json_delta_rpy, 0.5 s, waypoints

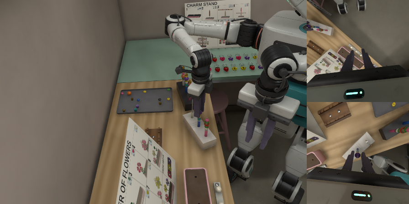R 366 -265 133, 0 0 -100, -99 -16 0, 29. L 520 20 298, 0 0 -100, 0 100 0, 30. Base. Camera 1020 138 864, -53 -54 -66, -66 75 -9

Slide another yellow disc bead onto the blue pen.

{"right": {"position": {"x": -1.9, "y": -11.3, "z": 43.9}, "rotation": {"roll": -0.2, "pitch": -0.2, "yaw": 0.0}}, "left": {"position": {"x": -0.2, "y": 0.2, "z": 0.2}, "rotation": {"roll": -0.2, "pitch": 0.0, "yaw": 0.0}}, "base": {"forward": 0.1, "left": -0.1, "turn_left": 0.0}}
